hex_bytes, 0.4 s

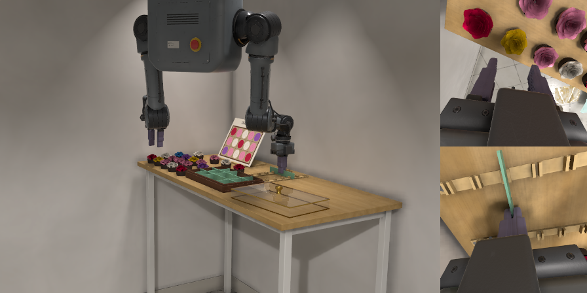R 275 491 2338, 0 100 -1, -86 0 -51, 2. L -295 413 2532, 0 100 0, 73 0 -68, 50. Base. Camera 1299, 0 16 99, 100 -1 0

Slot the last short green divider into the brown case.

80387B5DB8047FD73EFFF80080080080080080076D800800800
